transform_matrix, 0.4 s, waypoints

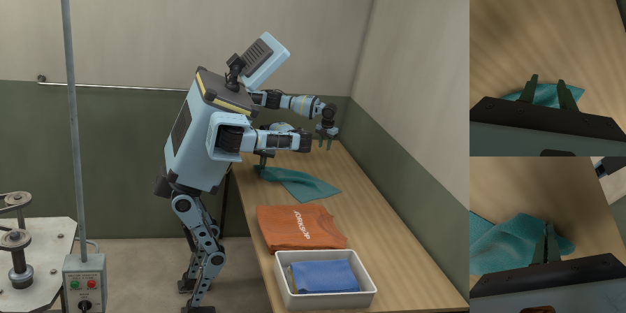R 310 93 860, 0 0 -100, -89 45 0, 4. L 656 129 962, 8 0 -100, 58 -81 5, 39. Base. Camera -341 -1815 1981, 22 85 -47, 98 -19 11
right matrix: -0.448 -0.894 0.002 0.310 -0.894 0.448 0.002 0.093 -0.003 -0.001 -1.000 0.860; gripper: 0.004
left matrix: 0.812 0.578 0.080 0.656 0.580 -0.814 0.001 0.129 0.065 0.046 -0.997 0.962; gripper: 0.039
base: 0.000 0.000 0.000

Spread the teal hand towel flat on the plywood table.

right matrix: -0.457 -0.890 -0.006 0.309 -0.890 0.457 -0.002 0.093 0.004 0.004 -1.000 0.856; gripper: 0.002
left matrix: 0.818 0.570 0.080 0.656 0.572 -0.820 -0.003 0.127 0.064 0.049 -0.997 0.962
